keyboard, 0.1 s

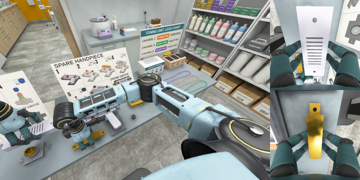R -225 514 170, 0 100 0, 50 0 -87, 29, tips 19 -22 130, 19 23 131, -19 22 131, -19 -22 131. L -418 414 164, 0 100 0, -49 0 87, 52, tips 18 33 131, 19 -35 131, -19 -35 131, -19 33 131. Base. Camera 535, 0 72 70, 100 0 0

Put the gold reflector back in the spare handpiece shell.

R> d2 r19 w14 x15 L> x15
